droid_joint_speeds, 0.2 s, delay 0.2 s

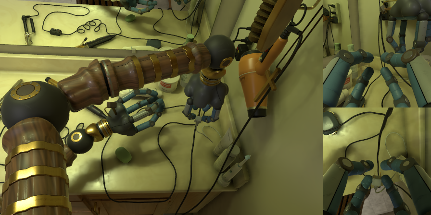R joints -44 79 90 95 -78 -85 80, 741 -282 201, 6 -7 -100, -65 -76 1, 31, tips 0 -24 179, 24 0 179, 0 27 181, -28 0 181. L joints 29 4 -54 97 -85 18 -134, 727 -126 202, 72 -68 17, -57 -44 70, 30, tips 0 25 179, 24 0 179, 0 -25 179, -24 0 179. Torso joints 396. Base. Camera 266 -212 852, 56 8 -82, 28 -96 10

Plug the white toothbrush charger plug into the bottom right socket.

[-0.03, 0.04, -0.04, -0.14, -0.10, -0.01, 0.87, 0.92, 0.000, 0.000, 0.000, 0.000, 0.000, 0.000, 0.000, -0.009, -0.003, 0.008, -0.001, -0.002, 0.00, 0.00, 0.00, 0.00, 0.00, 0.00, 0.00, 0.85, 0.000, 0.000, 0.000, 0.000, 0.000, 0.000, 0.000, 0.000, 0.000, 0.000, 0.000, 0.000, 0.000, 0.000, 0.000, 0.00]
